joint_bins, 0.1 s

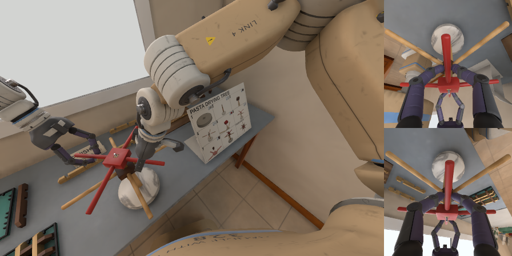R joints 126 -2 -111 107 -41 10 49, 339 62 259, 16 37 -91, -92 39 0, 13, tips 0 -15 146, 0 14 146. L joints 121 34 -122 91 -59 44 -51, 405 214 257, -16 -37 -91, 92 -39 0, 13, tips 0 15 146, 0 -15 146. Torso joints 521. Base. Camera 98 -22 612, 67 -21 -71, -29 -96 0

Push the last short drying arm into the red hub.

128 128 128 128 128 128 128 46 128 128 128 128 128 128 128 128 128 128 128 128 128 94 128 131 128 128 125 128 128 128 128 128
